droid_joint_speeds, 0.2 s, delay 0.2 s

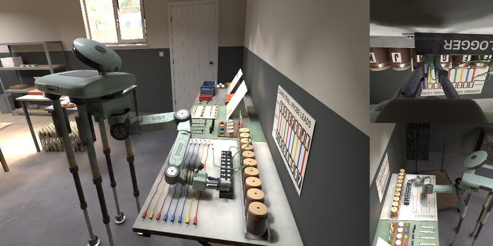R joints -37 99 112 113 -12 -95 65, 873 -21 880, 90 41 -16, -41 91 -1, 11. Torso joints 601. Base. Camera 1137 -781 1501, -49 79 -38, 86 51 -3

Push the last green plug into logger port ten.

[0.00, -0.02, 0.00, -0.01, 0.02, 0.00, -0.02, 0.79, 0.001, 0.000, 0.000, 0.00]
